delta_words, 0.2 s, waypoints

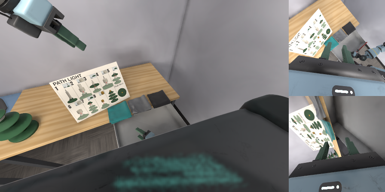R -34 607 222, -69 39 61, 18 91 -37, 53. L -206 114 311, 28 83 49, 87 1 -50, 35. Base. Head -17 49. Camera 1433, 0 75 66, 100 0 0

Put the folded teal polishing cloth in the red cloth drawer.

R left 31 down 6 away 22 tipaway 1 cw 1 tipright 1 open 3 L down 1 B500500500 E501499
